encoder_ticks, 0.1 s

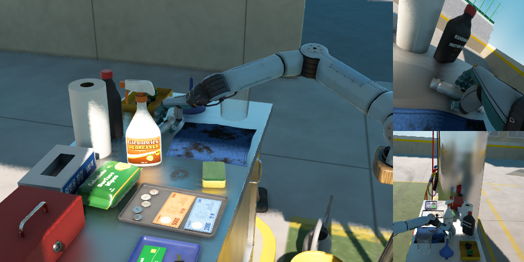R joints 47 77 84 95 51 -53 -99, 979 -86 26, 33 9 -94, 93 -19 31, 41, tips 15 19 124, 21 74 126, 4 75 125, -12 75 122, -27 78 109. Torso joints 723. Camera 475 1255 721, 25 -86 -45, -96 -28 0
2588,2922,2998,3129,2629,1450,919,41,15,19,124,21,74,126,4,75,125,-12,75,122,-27,78,109,723

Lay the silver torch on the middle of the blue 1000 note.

2588,2922,2998,3129,2630,1450,919,22,15,30,124,21,63,126,4,64,125,-12,64,122,-27,67,109,723
